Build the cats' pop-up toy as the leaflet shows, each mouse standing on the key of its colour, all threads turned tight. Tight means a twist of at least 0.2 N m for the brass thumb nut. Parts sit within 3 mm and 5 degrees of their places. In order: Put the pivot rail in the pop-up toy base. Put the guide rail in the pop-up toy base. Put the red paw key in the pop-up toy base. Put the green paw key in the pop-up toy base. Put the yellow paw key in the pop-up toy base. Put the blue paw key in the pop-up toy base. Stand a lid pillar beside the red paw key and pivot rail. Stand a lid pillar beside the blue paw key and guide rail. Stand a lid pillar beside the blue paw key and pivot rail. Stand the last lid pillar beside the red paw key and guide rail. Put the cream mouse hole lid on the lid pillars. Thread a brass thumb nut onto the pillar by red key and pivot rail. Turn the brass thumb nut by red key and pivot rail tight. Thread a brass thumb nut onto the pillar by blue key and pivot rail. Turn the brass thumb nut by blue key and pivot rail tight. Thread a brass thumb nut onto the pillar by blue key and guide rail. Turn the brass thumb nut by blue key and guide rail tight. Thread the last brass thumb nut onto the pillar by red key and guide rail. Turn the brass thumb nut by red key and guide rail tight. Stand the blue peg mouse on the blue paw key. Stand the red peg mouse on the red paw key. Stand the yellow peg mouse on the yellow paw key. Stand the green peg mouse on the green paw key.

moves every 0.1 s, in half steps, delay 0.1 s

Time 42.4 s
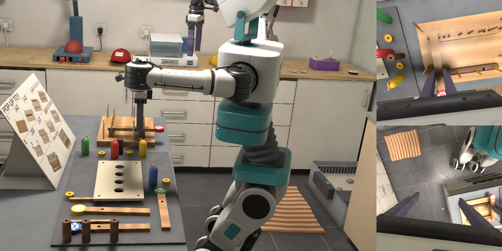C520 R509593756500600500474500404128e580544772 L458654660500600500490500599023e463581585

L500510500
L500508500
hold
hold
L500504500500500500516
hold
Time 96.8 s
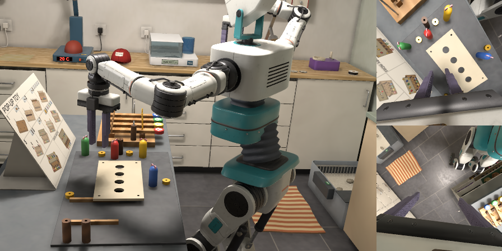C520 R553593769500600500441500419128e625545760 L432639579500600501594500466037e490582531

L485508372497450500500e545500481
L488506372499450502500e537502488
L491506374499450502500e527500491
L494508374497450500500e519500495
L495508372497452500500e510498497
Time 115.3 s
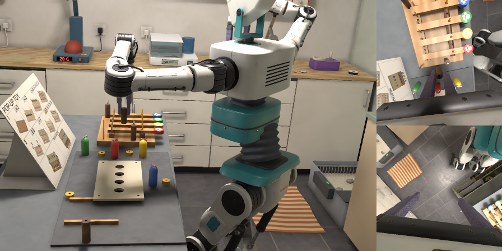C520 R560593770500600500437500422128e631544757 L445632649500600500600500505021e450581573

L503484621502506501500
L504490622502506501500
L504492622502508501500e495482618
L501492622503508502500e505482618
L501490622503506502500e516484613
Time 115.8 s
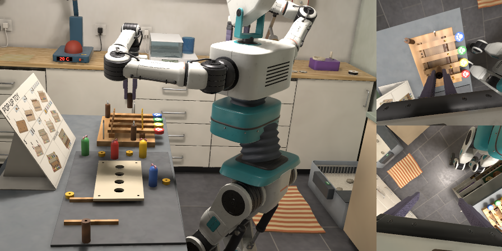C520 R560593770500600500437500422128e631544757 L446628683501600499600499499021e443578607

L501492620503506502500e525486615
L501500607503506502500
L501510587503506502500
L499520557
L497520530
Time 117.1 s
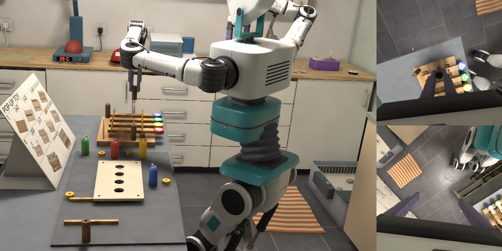C520 R560593770500600500437500422128e631544757 L447630713499600500600501493021e452576640

L501512498
L500512500
L500512500
L500512500
L500508500
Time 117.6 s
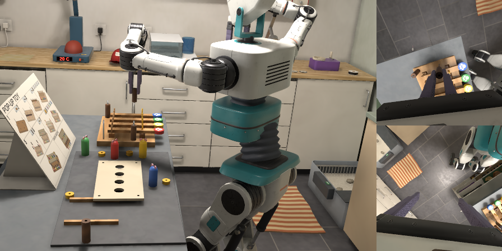C520 R560593770500600500437500422128e631544757 L447633713500600500600500493021e451578639

hold
hold
L500512500
L500528500
L500546500
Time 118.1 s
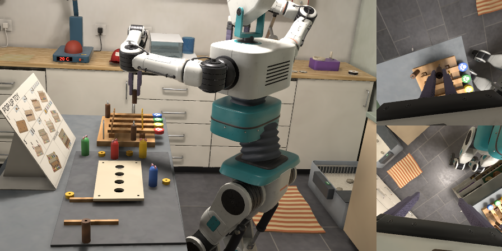C520 R560593770500600500437500422128e631544757 L447635713500600500600501493021e451579639

L500560500
L500560500
L500550500
L500534500
L500520500
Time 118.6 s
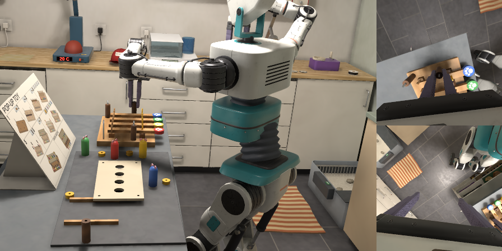C520 R560593770500600500437500422128e631544757 L447649713500600500600500493021e451586638

hold
hold
L500502500500500500517
hold
hold
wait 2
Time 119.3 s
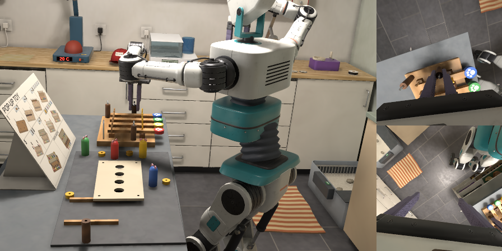C520 R560593770500600500437500422128e631544757 L447652713500600500600500493021e451587638

hold
L502496501
L500484500
L500470497
L498454486
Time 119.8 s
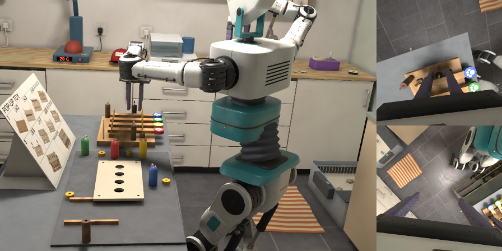C520 R560593770500600500437500422128e631544757 L447650713500600500600500493038e451586638

L496446472500496497500
L491462443500492497500
L486482416500490500500
L486494393500488500500
L487500379498486499500
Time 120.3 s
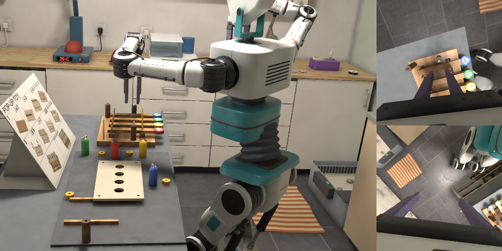C520 R560593770500600500437500422128e631544757 L445640701500600501600500498038e446582626

L487502373498484499500
L487500373498484499500
L487500373497484498500
L488502375497484498500
L489502373498484499500
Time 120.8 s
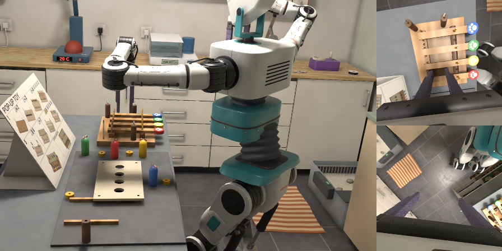C520 R560593770500600500437500422128e631544757 L441640667500600501599500513038e444584592

L491502371498484499500
L492504373498486499500
L491504374498486499500
L494502374498484499500
L494504374498484499500
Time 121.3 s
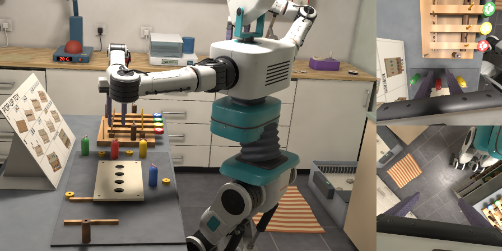C520 R560593770500600500437500422128e631544757 L439640632499600501596500527038e457582559

L495504375498484499500e585490416
L497502374498484499500e589494427
L497502374498486499500e590494438
L498502375498486499500e589492450
L498504375497484500500e587490459
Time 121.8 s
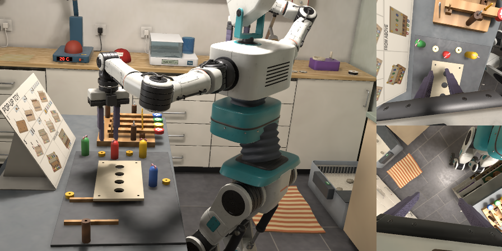C520 R560593770500600500437500422128e631544757 L437641597500600501591500541038e482580537

L499504373497484500500e579494470
L501502374498484499500e574494476
L501502374500484500500e566494483
L501504374499484502500e554498489
L504504374497484500500e550500491
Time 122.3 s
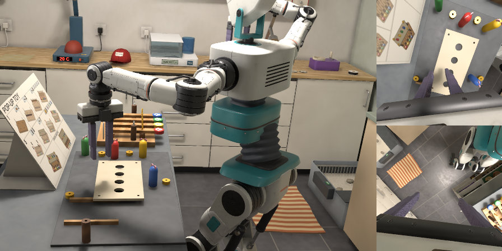C520 R560593770500600500437500422128e631545757 L437642562501600501584499555038e504578528

L505502375497486500500e536496495
L505502375497486500500e525500497
L507502374497484500500
L508504375500484500500
L508504375498484499500
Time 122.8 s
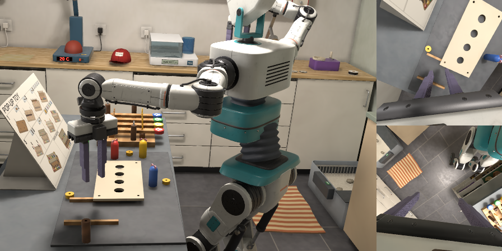C520 R560592770500600500437500422128e631544757 L438643527500600501575500566038e513578527

L507502376497486500500e483500502
L508502385497486500500e478508503
L507500399497488500500
L503502427497492500500
L500502457497494500500
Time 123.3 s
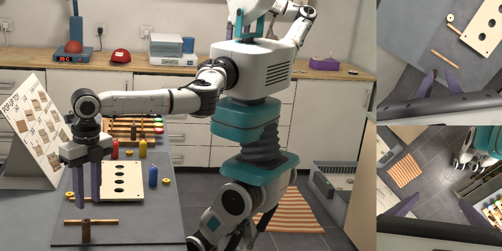C520 R560592770500600500437500422128e631544757 L441643495501600501565499576038e508578528

L499500482
hold
hold
hold
hold
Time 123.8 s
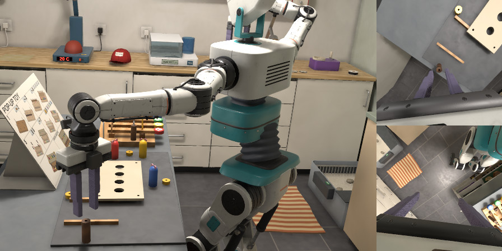C520 R560593770500600500437500422128e631544757 L442644489500600500563499577038e505578528

L497512500
L497526500
L497544500
L500554500
L500544500
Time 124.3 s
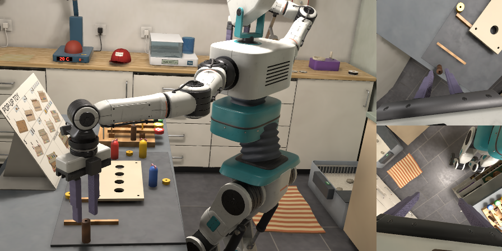C520 R560593770500600500437500422128e631544757 L441649489501600500563499578038e505580528

L500526500
L500512500
hold
hold
hold
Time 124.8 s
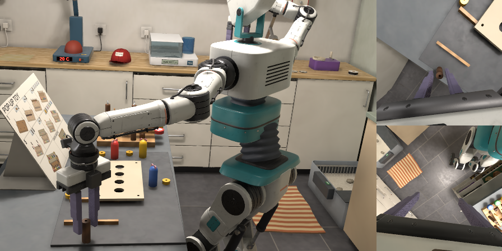C520 R560593770500600500437500422128e631544757 L441656489500600500563500577038e505582528

L500500500500500500462
hold
hold
hold
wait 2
L499492504
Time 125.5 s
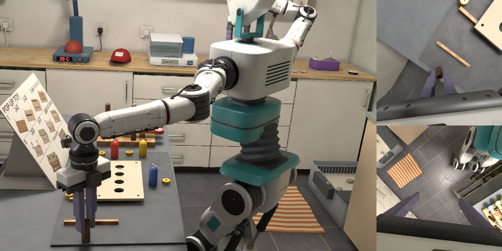C520 R560593770500600500437500422128e631544757 L441656489500600500563500578020e505582528

L498480509
L499468524499496502500e516492495
L496462550500492500500e528490496
L493464578500488500500e531488496
L489472603500484500500e525488497
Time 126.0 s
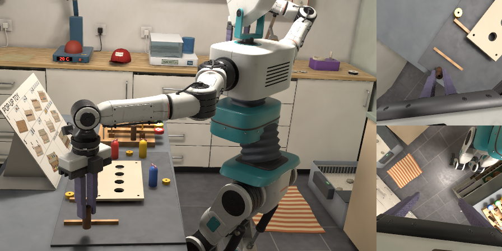C520 R560593770500600500437500422128e631545757 L440649498500600499560501580020e509580527

L488478617503480500500e517496498
L487482624503480500500
L486484626503480500500
L486484626503480500500
L486482626503480500500e472500504
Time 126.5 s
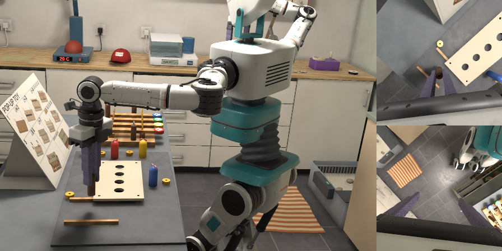C520 R560593770500600500437500422128e631544757 L437643530500600499544501590020e513577527

L486482626503480500500e464504505
L486482626503480500500e447504510
L486482626503480500500e439504514
L486482626501480498500
L486482626501480498500
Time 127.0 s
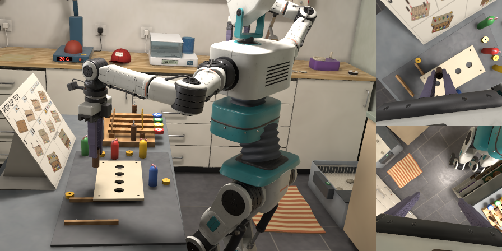C520 R560593770500600500437500422128e631544757 L434638565500600499526501596020e502578529

L487482624503480500500
L486482623502480501500
L486482623500480500500
L486482626500480500500
L486482626502480501500
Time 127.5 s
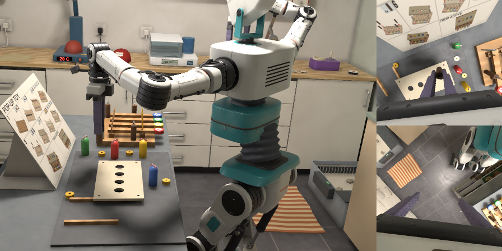C520 R560593770500600500437500422128e631544757 L430633599500600499508501600020e478579540

L486482623502480501500
L486482623503480500500e419506592
L486482623502480501500e427500598
L489486615502482501500e439500595
L491496599500484500500e455502584
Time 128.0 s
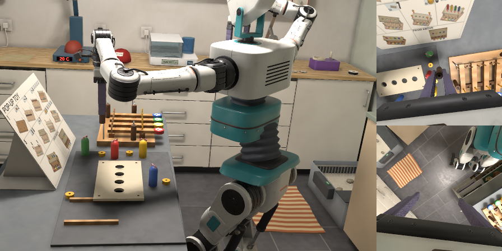C520 R560593770500600500437500422128e631544757 L427628634500600500489501599020e454582564

L491506574502488501500e472500562
L493516545502494501500
L498516522502496501500
L499510507
hold
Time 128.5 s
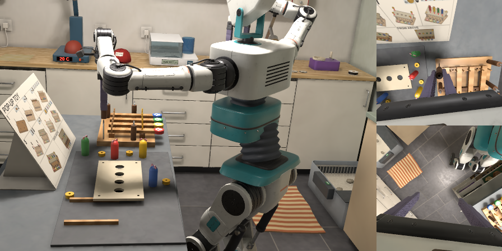C520 R560593770500600500437500422128e631544757 L425630648500600500480500598020e447582579

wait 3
L501502498
L500506497
L498510499
L498510499
L498510499
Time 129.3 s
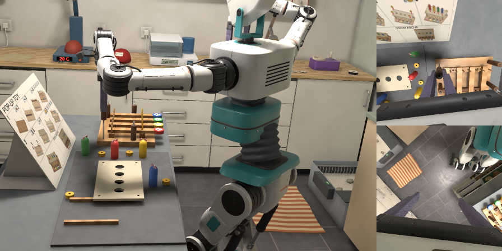C520 R560593770500600500437500422128e631544757 L425632648500600500480500598020e447583579

L500510500
L500508500
hold
hold
hold
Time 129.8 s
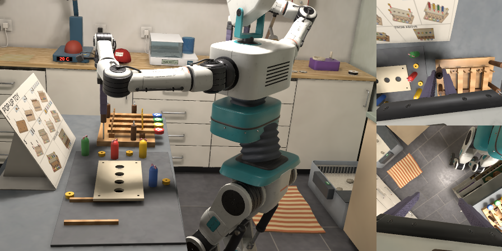C520 R560593770500600500437500422128e631544757 L425634648500600500480500598020e447584578

L500512500
L500528500
L500546500
L500558500
L501560498
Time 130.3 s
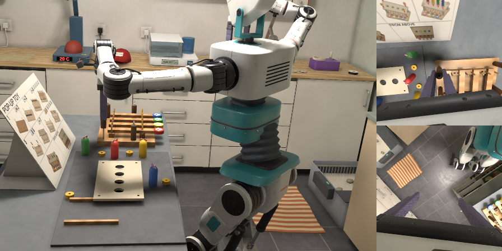C520 R560593770500600500437500422128e631544757 L425641648500600500480500598020e448585578

L500550500
L500534500
L500520500
hold
L500502500
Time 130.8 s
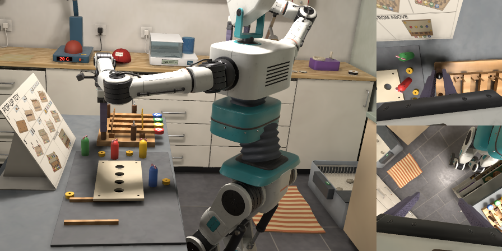C520 R560593770500600500437500422128e631544757 L425652648500600500480500598020e448589577

hold
hold
L500502500500500500526
hold
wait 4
L500492500
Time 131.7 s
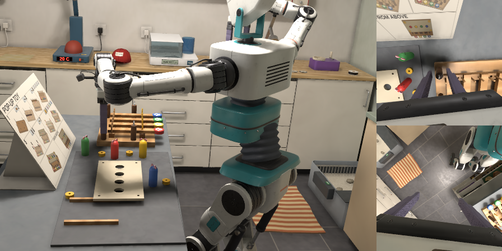C520 R560593770500600500437500422128e631544757 L425652648500600500480500598046e448589577

L500480500
L500460497
L497440490
L494436475
L491450455
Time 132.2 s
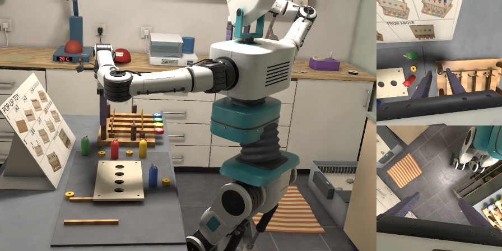C520 R560593770500600500437500422128e631544757 L424642646500600500481500598046e448587576

L490468431500502500500
L491490407
L495502392500502500500
L504508387498504499500
L515512385498504499500
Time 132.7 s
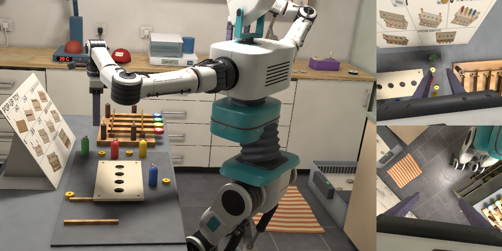C520 R560593770500600500437500422128e631544757 L422636623499600500482500598046e457583560

L524512387
L537510390500502500500
L549510394500504500500e594484431
L559510401
L567510407500502497500
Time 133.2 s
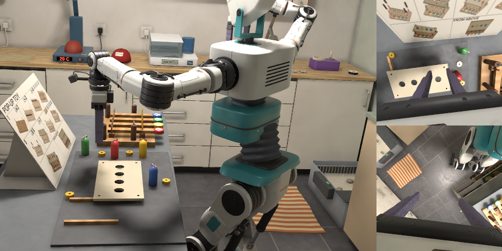C520 R560593770500600500437500422128e631544757 L432640592499600500486499599046e480579538

L572510414
L569508430498502499500
L556506447e579496483
L538506467500502500500
L521504483
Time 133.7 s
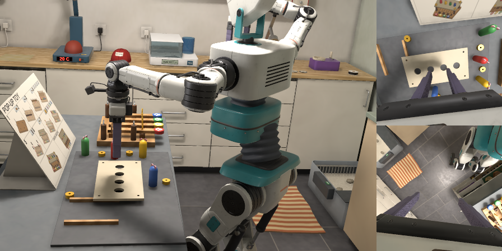C520 R560593770500600500437500422128e631544757 L449642573499600500487500599046e508575528

L508500493
hold
hold
hold
hold
L500514500497500498500
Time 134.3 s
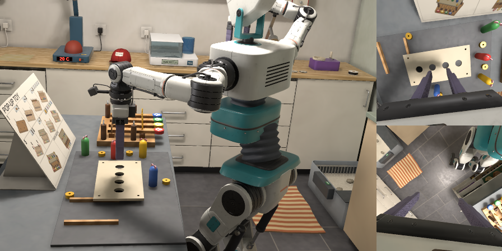C520 R560593770500600500437500422128e631544757 L451642572500600500488500599046e512575527

L501532498494500498500
L498556499494500498500
L500572497496498499500e479504504
L501570498497498500500
L500558500499500502500
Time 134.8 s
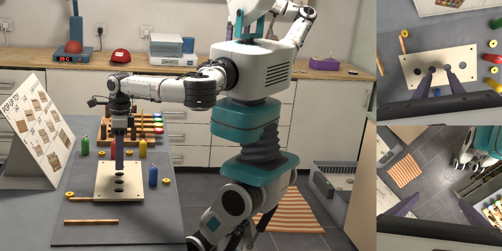C520 R560593770500600500437500422128e631544757 L451654571502600496487504599046e508574528

L500542500
L500526500
L500512500
hold
hold
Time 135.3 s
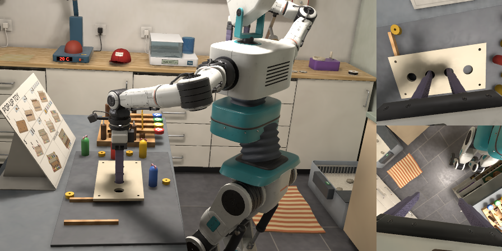C520 R560593770500600500437500422128e631544757 L451664571501600495487505599046e505574528

L501500498500500500460
L501500498500500500460
L500500500500500500460
hold
L500500500500500500463
hold
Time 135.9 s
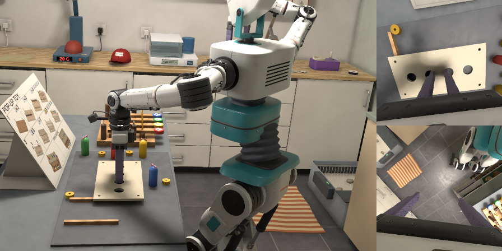C520 R560593770500600500437500422128e631544757 L451664571501600495487505599029e505574528

L500496500
L499484502504500501500
L499468504509502502500
L497438508507504501500e525506494
L494414511503508500500e514508495
L487414520500516500500
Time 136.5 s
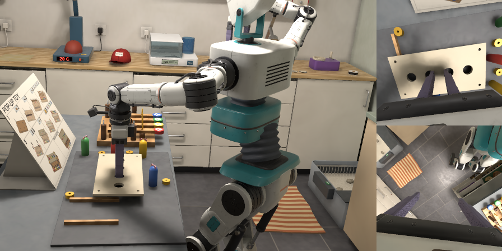C520 R560593770500600500437500422128e631544757 L451656572500600500488500599029e509575528

L480428530500526500500
L469454547500542500500
L461476563500556500500
L452488582500572500500
L448488596500586500500
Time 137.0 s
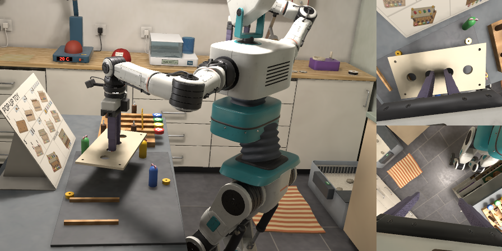C520 R560593770500600500437500422128e631544757 L444640583500600500521500598029e498576530

L450488608500592500500
L456488613502594501500
L465488614502596501500
L472488615502596501500
L479488615502596501500
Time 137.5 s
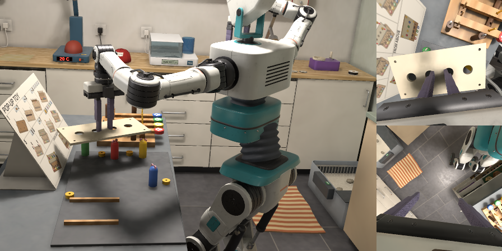C520 R560593770500600500437500422128e631544757 L432637612501600499589500545029e467581548

L485490617502598501500e431510593
L492494618502598501500e440504598
L500498618502596501500e450500598
L507500619502596501500
L514498619502596501500
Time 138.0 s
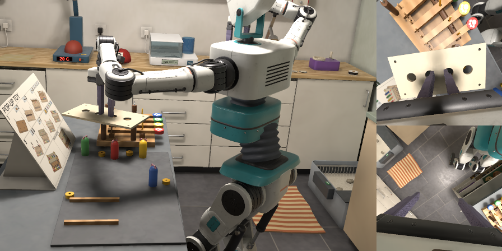C520 R560593770500600500437500422128e631544757 L429635645500600499589499455029e449584575

L522498616500592500500
L524500607500584500500
L523506588503568500500
L520512566503552500500
L514518541502534501500
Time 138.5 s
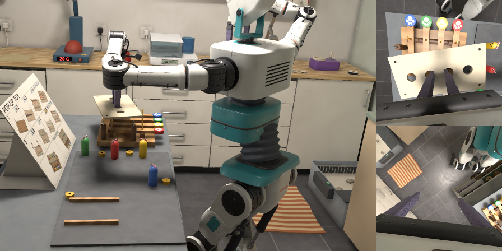C520 R560593770500600500437500422128e631544757 L434636675501600499527499404029e443584602

L508520522502518501500
L504512508
hold
hold
hold
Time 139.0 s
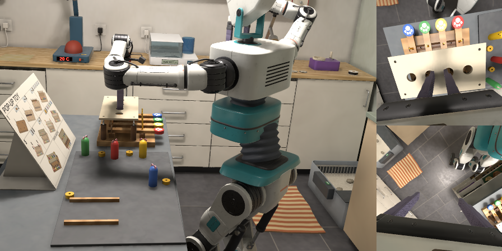C520 R560593770500600500437500422128e631544757 L436639681500600500510500401029e443586607

hold
L500502500
L500506500
L500508500
L500508500
L500508500
L500508500
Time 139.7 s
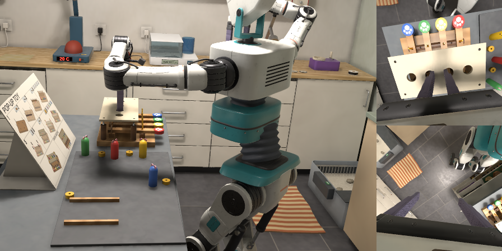C520 R560593770500600500437500422128e631544757 L436641681500600500510500401029e443587607

L500508500
L500508500
L500508500
L500510500
L500510500
